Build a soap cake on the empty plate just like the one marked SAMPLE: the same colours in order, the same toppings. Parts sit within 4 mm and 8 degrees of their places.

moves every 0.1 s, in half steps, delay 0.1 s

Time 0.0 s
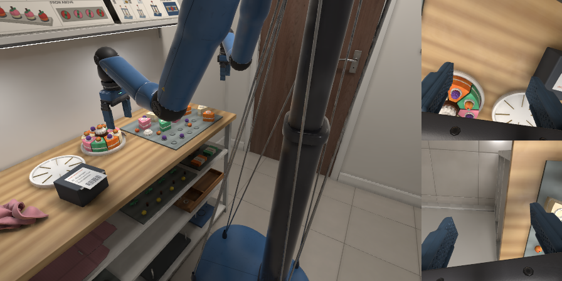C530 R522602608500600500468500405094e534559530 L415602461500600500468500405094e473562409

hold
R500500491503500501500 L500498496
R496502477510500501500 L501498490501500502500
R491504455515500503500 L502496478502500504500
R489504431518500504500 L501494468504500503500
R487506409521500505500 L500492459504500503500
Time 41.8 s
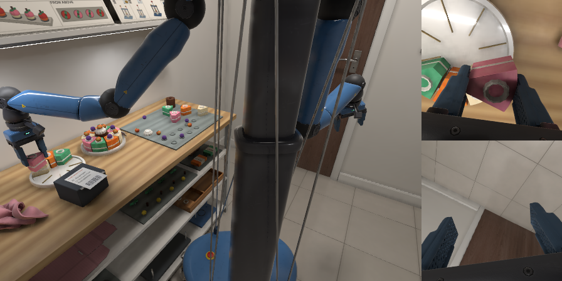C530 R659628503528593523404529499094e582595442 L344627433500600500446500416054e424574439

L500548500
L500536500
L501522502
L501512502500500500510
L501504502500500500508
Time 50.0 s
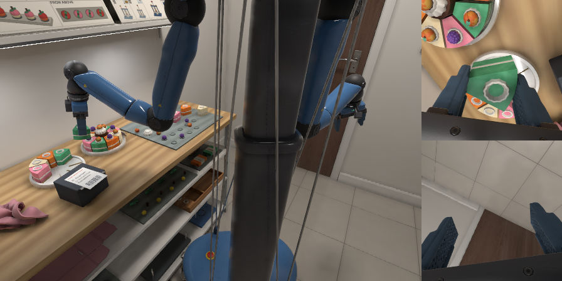C530 R659628503528593523404529499094e582595442 L373613461482598504540511409054e456592449

L431532390490524485500
L438532399494520485500
L450530416497516486500
L462526439498514488500
L476520461498510492500
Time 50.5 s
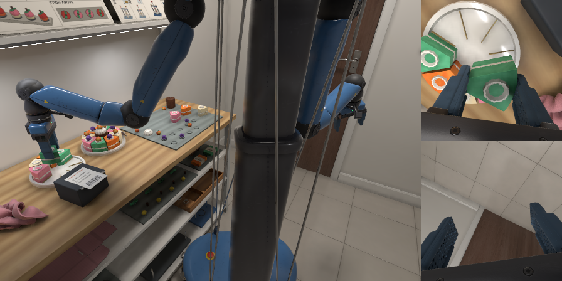C530 R659628503528593523404529499094e582595442 L357621435497600500523501403054e438584441

L487512480500504496500
hold
hold
hold
hold
L502512499
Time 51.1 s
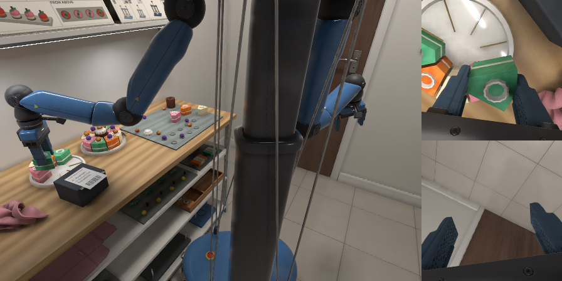C530 R659628503528593523404529499094e582595442 L355624431500600500520500402054e433581439

L502528499
L503544501
L503552501498498501500
L500548500
L500536500
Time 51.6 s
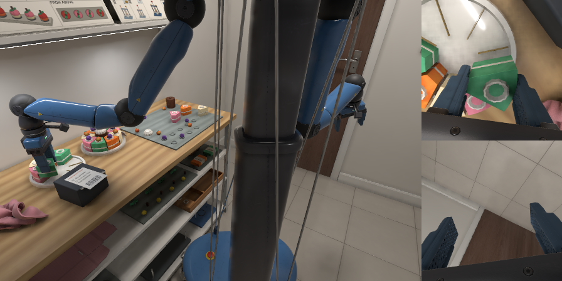C530 R659628503528593523404529499094e582595442 L355633431500600500521500402054e434582439

L500522500
L499512503500500500510
L499504503500500500508
L500500500
hold
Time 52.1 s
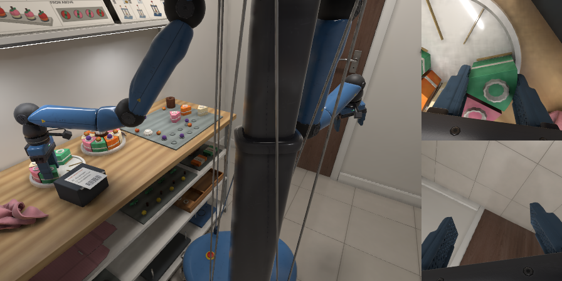C530 R659628503528593523404529499094e582595442 L355639432500600500521500402054e435582439

hold
hold
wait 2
L500470500
L501442502
L509440513500502504500
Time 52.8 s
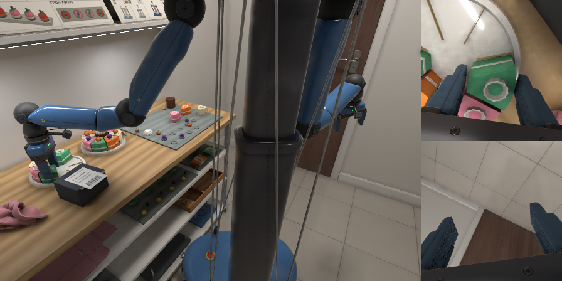C530 R659628503528593523404529499094e582595442 L355637432500600500521500402062e435582439

L522454527500504504509
L536468549500508504500
L549476569500510504500
L563482586500512504500
L572488598500514504500
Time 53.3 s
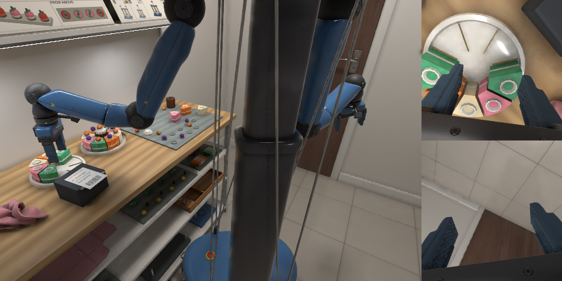C530 R659628503528593523404529499094e582595442 L362625442495600500516501401071e442586443

L577492604502514504500
L577494604504514503500
L574498603504514503500
L574500603504514503500
L575502605504516503500
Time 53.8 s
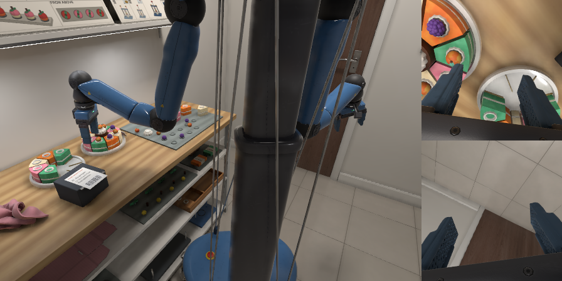C530 R659628503528593523404529499094e582595442 L383622470491600502503502400071e460593450

L575502605504516500500
L577504604504514498500
L577506604503514496500
L575506605503514496500
L575506605503516496500
